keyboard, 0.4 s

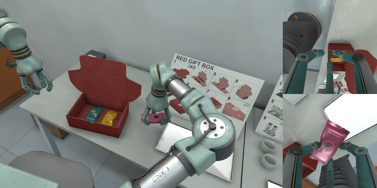R 93 618 525, 0 100 0, 4 0 -100, 55, tips 0 -38 147, 29 18 146, -29 19 146. L -377 530 593, 20 98 -6, -31 12 95, 34, tips 0 25 147, 22 -12 147, -22 -13 147. Base. Camera 746, 4 67 74, 100 -6 0

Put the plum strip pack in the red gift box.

R> a53 r5 w9 e29 x2
